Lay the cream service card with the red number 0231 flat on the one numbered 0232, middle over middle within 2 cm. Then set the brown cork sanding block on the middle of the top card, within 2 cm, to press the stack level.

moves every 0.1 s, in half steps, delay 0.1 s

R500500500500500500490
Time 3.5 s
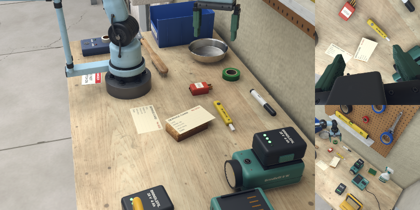C537 R535615485499599487592496460094

R496506493500502500500
R488516480501508498500
R477532463505516496500
R466546445507526494500
R462554438509532493500
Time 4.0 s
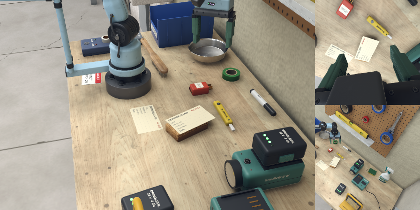C537 R532619479500599490588495454084

R462556440510536493500
R463556444510536493500
R462556446511538495500
R462560448509536495500
R462566448510536497500
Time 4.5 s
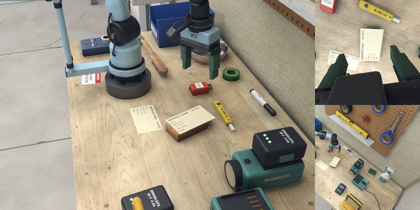C537 R524632466504600498572496431084

R466568455510530497500
R473566462508524498500
R483554476504514499500
R490538488
R496522495
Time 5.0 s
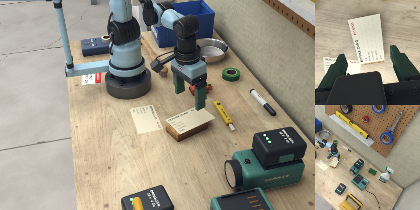C537 R516648456506600504554500416084

hold
R500502500
hold
hold
R502516499
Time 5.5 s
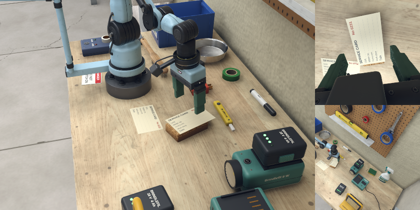C537 R516651456506600504553500415084

R502534501
R505548503
R505552503
R502548501
R502540501
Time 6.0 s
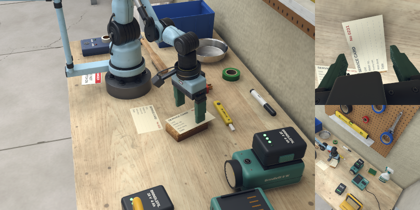C537 R517661456506600504553500415084

R502528501
R502516499
R500508500
hold
hold
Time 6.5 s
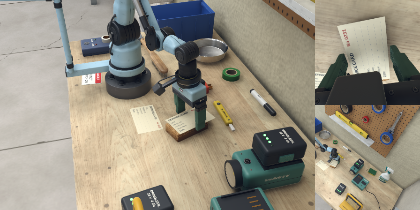C537 R517666456506600504553500415084

R500498500500500500491
hold
R500500500
hold
hold
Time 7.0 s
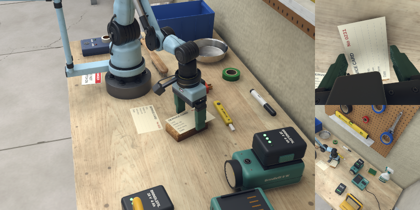C537 R517666456506600504553500415082

hold
hold
hold
R496484501
R490468503500504500500
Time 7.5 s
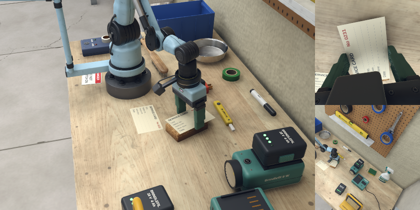C537 R517666456506600504553500415076

R479458508501524502500
R468458511501544504500
R460466513499562504500
R458474514499570502500
R458484514499574502500
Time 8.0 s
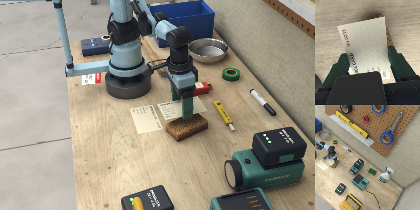C537 R510657459505600502523500403076

R460490513501574502500
R460494513501574502500
R462496513498574501500
R462498513498574501500
R460502513498574501500
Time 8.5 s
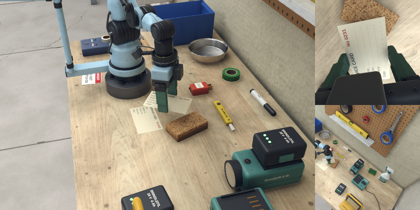C537 R500654462504600498460499408076

R460506513500576500500
R460508513500574500500
R458514514498574499500
R458520514498570499500
R462526513498558499500
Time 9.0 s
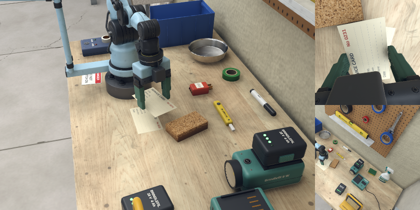C537 R490657465502600494413499451076

R468532511499544498500
R479534506500524500500
R488530503500510500500
R496518501
hold
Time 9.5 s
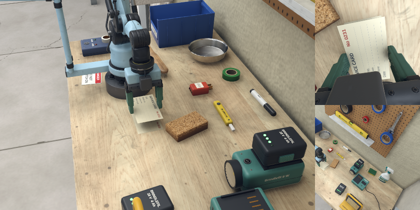C537 R484664467502600493403500475076

hold
hold
R498512501
R499526502
R500534500
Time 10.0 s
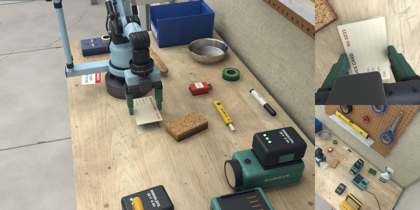C537 R484665467502600493403500475076

R500532500
R500524500
R500516500500498500508
R500508500
hold
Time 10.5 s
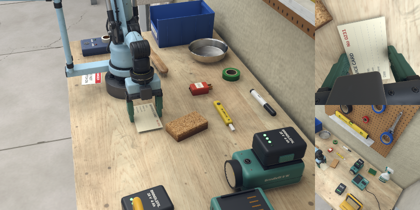C537 R484672467502600493403500474076

hold
hold
hold
R502486499
R504470499500504500500
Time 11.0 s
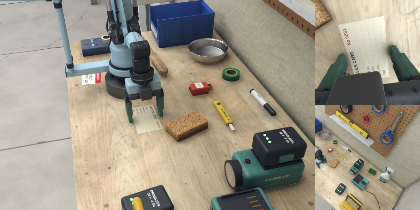C537 R484672467502600493403500474084

R513452494501522502500
R523444487501542502500
R532446482501560502500
R538456481499568502500
R543466477497570503500
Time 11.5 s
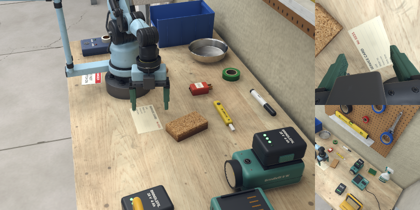C537 R489660465498600494400498505084

R545474477496570501500
R547480476496572501500
R547484474494572502500
R551490473494568502500
R552494473494564502500
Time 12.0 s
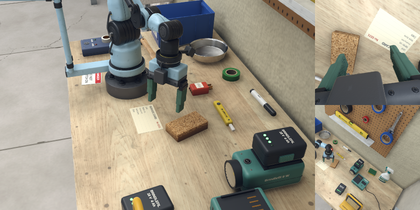C537 R500654459491599493421498561084

R552498473494554502500
R551502475496540501500
R540508480498522499500
R525512487
R512510492
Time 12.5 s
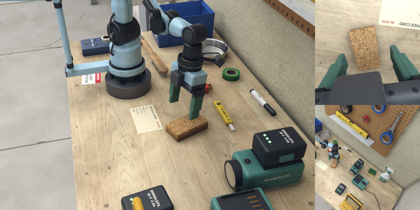C537 R512655453488599493447499585084

R503504497500500500500
hold
hold
R500500500
R500502500
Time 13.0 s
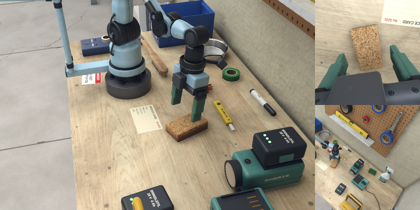C537 R513656452488599493447500585084

R499514498
R497530497
R496548495
R495560495498498501500
R495552497
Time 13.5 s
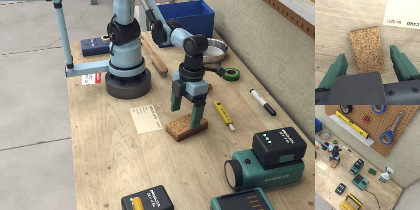C537 R512663452488599493447500585084

R497536497500500500475
R499522498
R499514498
hold
hold
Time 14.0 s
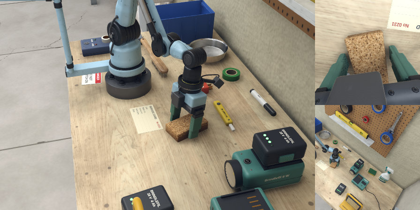C537 R512670451488599493447500585073

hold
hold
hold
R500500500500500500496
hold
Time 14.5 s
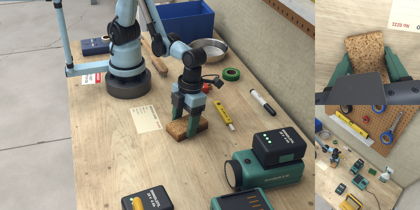C537 R512670451488599493447500585061

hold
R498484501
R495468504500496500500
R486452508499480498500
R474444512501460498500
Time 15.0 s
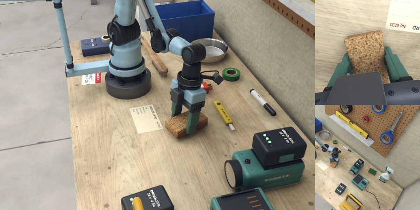C537 R511666451488599492445500584061

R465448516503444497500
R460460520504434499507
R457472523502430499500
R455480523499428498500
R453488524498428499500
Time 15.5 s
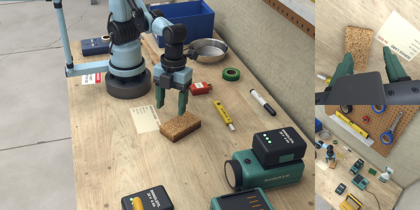C537 R503656455494599490414500551058

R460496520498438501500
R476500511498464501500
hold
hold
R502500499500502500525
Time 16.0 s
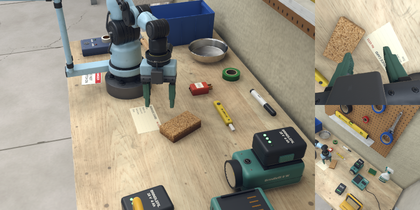C537 R495655459500599488401501513059

R508500498502508499500
R517502493502518499500
R528502490504538499500
R536502488504554499500
R539502485506564498500
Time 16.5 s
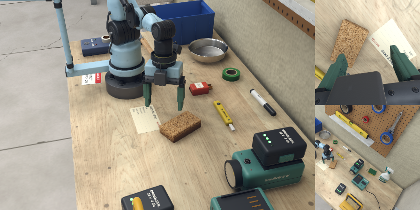C537 R498655458498599489403501526084

R541502484506568498500
R539502485504562499500
R534502488502552499500
R524502491502536499500
R517502493502522499500
